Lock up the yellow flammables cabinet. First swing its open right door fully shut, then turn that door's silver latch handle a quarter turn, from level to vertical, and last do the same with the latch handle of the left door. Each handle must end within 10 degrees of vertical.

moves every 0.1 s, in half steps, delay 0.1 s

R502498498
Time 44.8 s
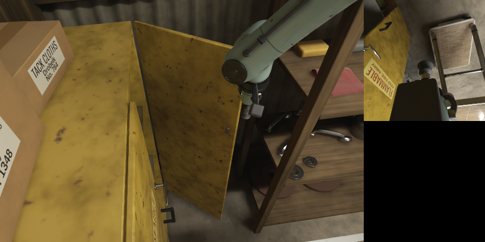C546 R539613364500600500599500514040e579495314

R509486510502496500500
R518468525506490498500
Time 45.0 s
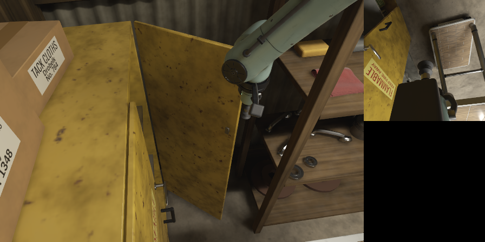C546 R539613364500600500599500514040e579495314

R526450540510484495500
R533436554514480495500
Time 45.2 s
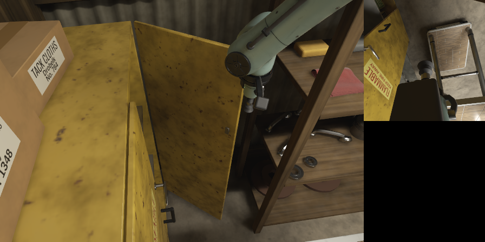C546 R541609368501600503598498519040e581493313

R538434564514478495500
R542440570514476495500
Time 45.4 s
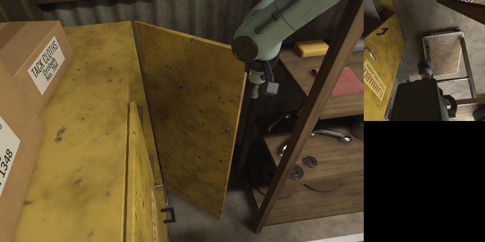C546 R545602375502600508596496527040e584491313

R545452575514476495500
R543466582514478495500
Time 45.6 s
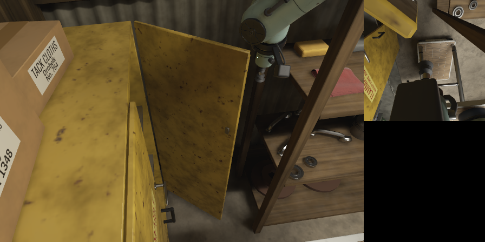C546 R550596383503599513593492535040e588489313

R533478586514480495500
R517488587514480495500
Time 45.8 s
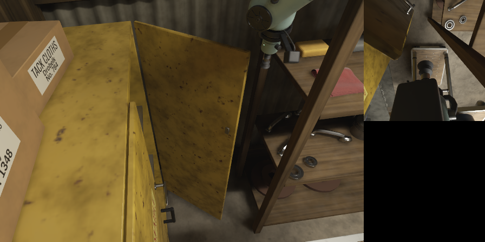C546 R554593392504598519590489542040e590489315

R486496575512484495500
R451502555508488498500
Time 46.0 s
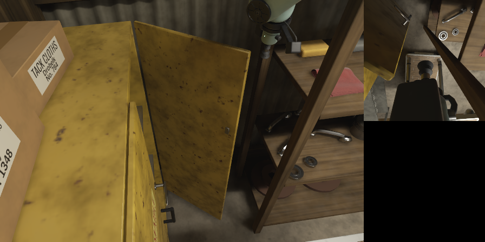C546 R555592402504597523587485548040e590491319

R436504538506490498500
R440504530506492498500
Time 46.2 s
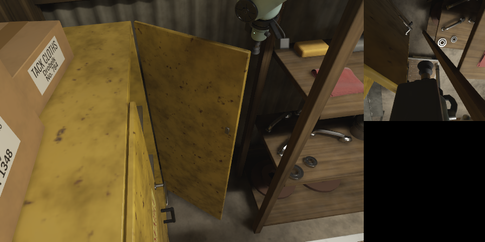C546 R548593408504597525584483551040e587495323

R459502516
R482500505
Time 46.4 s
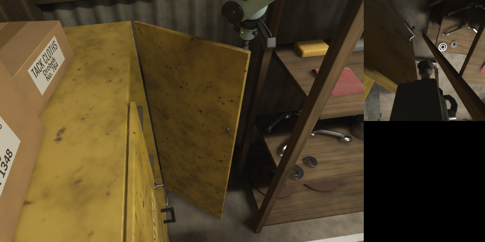C546 R542593411504596527583482553040e583499326

hold
hold
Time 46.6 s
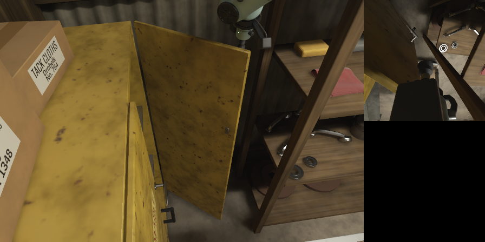C546 R541593411504596527583482553040e582500326

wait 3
R502494496
hold
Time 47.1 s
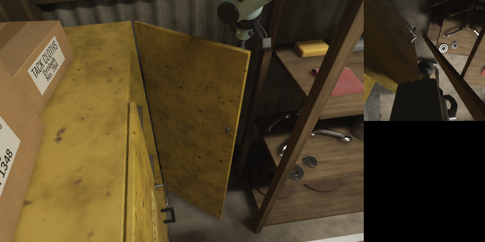C546 R541593411504596528583482553040e582500326

R502496496
hold
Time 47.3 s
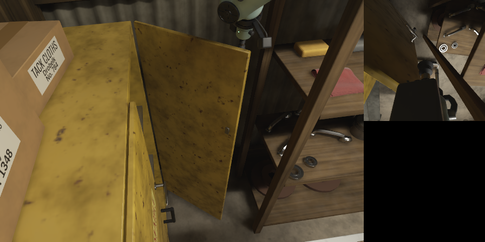C546 R541593411504596528583482553040e582500326

hold
R491498479502498502500
R480498459502496502500
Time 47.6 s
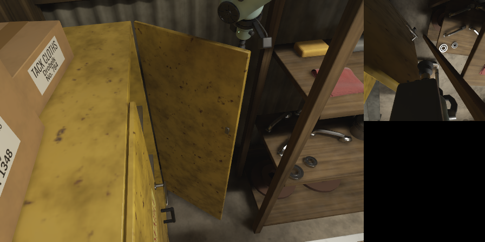C546 R541593411504596528583482553040e582500326

R469498444502490506500
R460498434503484512500
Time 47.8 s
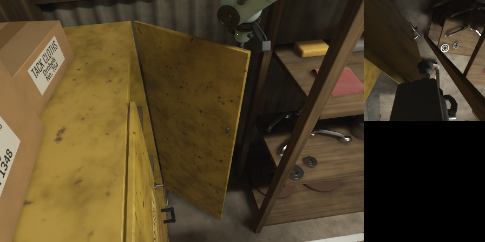C546 R538593406503596528582482554040e581498323

R451498425503480514500
R446498427505480514500
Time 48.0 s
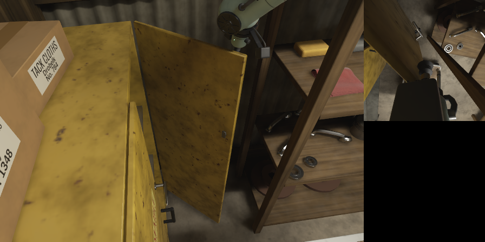C546 R534593400497596529579485559040e582496319

R440498429505480514500
R436496434503478514500
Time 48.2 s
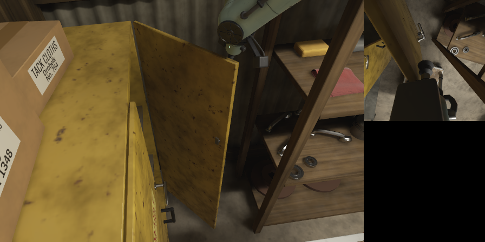C546 R528593392490595530575488564040e582493315

R434496438503478514500
R430498440505478516500
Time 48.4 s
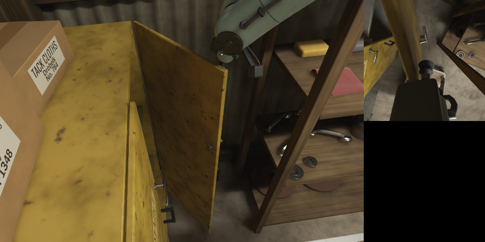C546 R521593384482594530570491570040e582492312

R427498444505478516500
R425498448503478514500
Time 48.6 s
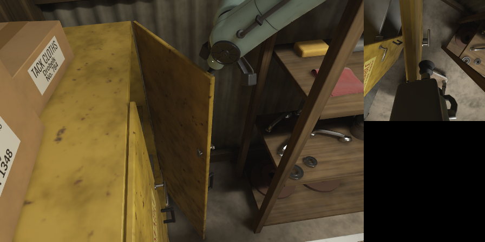C546 R513593378474592530565493576040e581492309

R423498455503478516500
R421498459505478516500
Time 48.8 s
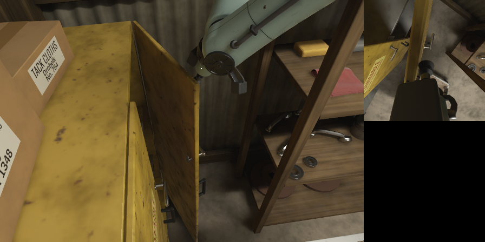C546 R505593372467590529559496581040e579492308

R420496463505478516500
R420498467503480514500
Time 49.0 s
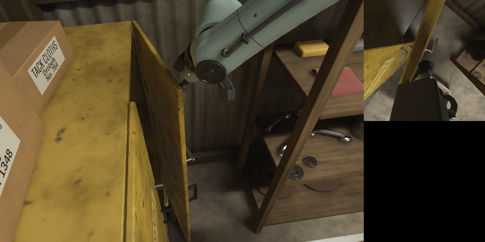C546 R496593368460588527552497586040e576494308

R435498478503484512500
R449498483503486510500
